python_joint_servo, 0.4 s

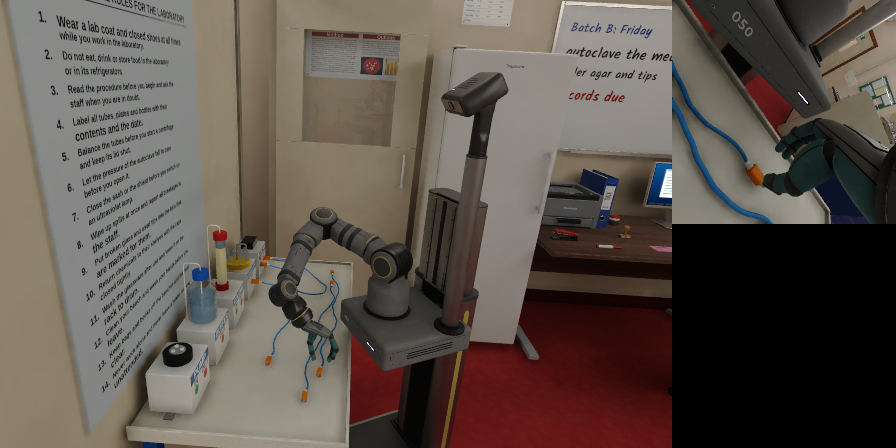R joints -116 -73 -106 121 -38 71 -119, 312 76 54, 5 21 -98, -88 47 5, 30, tips 13 18 105, 20 61 105, 6 61 105. Torso joints 517. Base. Camera 724 989 813, -40 -85 -34, -91 41 5
arm.servo_j([-2.020, -1.282, -1.844, 2.105, -0.671, 1.236, -2.084])
arm.gripper.move(0.030)
arm.move_thumb(0.013, 0.018, 0.105)
arm.move_index(0.020, 0.061, 0.105)
arm.move_middle(0.006, 0.061, 0.105)
torso.move(0.517)
base.move(0.000, 0.000, 0.000)

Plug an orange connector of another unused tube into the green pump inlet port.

arm.servo_j([-1.925, -1.276, -1.850, 2.091, -0.669, 1.264, -2.125])
arm.move_index(0.020, 0.061, 0.106)
arm.move_middle(0.005, 0.062, 0.105)
base.move(-0.002, 0.008, 0.045)
